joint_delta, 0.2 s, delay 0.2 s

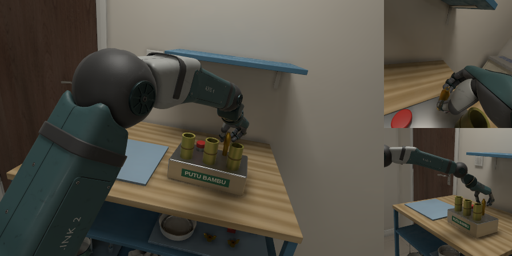R joints 6 27 79 29 36, 748 -36 147, 25 33 -91, 83 -55 3, 29, tips 16 25 124, 24 69 125, 7 69 125. Torso joints 477. Camera 39 -225 458, 84 39 -37, 46 -88 12

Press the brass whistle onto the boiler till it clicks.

R501499499502499499t500499500i500500500m500500500
